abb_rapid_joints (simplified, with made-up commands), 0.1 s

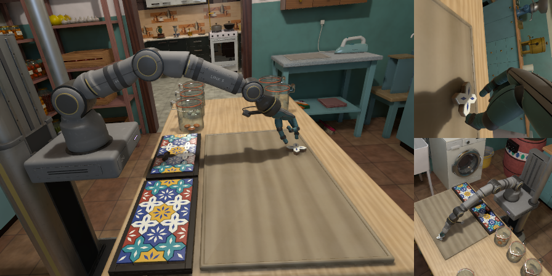R joints -3 64 -3 51 4 20 -41, 735 4 839, 24 -39 -89, 86 52 0, 22, tips 13 15 105, 13 63 105, 5 36 62. Torso joints 507. Base. Camera 491 -727 1223, -4 90 -44, 100 1 -8
MoveAbsJ [-2.7,64.2,-3.1,50.8,3.7,20.4,-40.7], v10, fine, tool0;
g_MoveTo 22.4;
Set_thumb [12.6,14.9,104.6];
Set_index [12.6,63.4,105.1];
Set_middle [5.3,36.4,62.1];
Set_torso [507.4];
Set_base [0.0,0.0,0.0];

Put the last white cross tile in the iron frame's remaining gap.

MoveAbsJ [-5.0,72.0,-7.3,38.9,2.7,23.1,-37.0], v500, fine, tool0;
g_MoveTo 22.6;
Set_thumb [12.7,15.1,104.6];
Set_middle [5.3,36.4,62.2];
Set_base [0.0,0.1,0.0];
